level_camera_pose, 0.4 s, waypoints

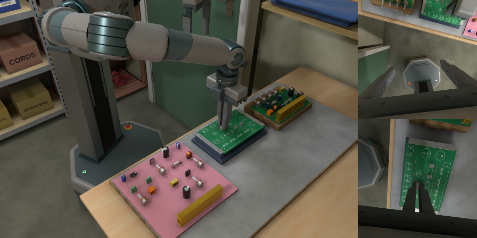R 131 685 801, 0 100 0, 64 0 -77, 8. L 53 489 1034, 0 100 0, -47 0 -88, 128. Base. Camera 753, -2 64 77, 100 2 0
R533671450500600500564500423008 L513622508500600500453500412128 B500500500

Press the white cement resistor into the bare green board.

R533673450500600500564500423000
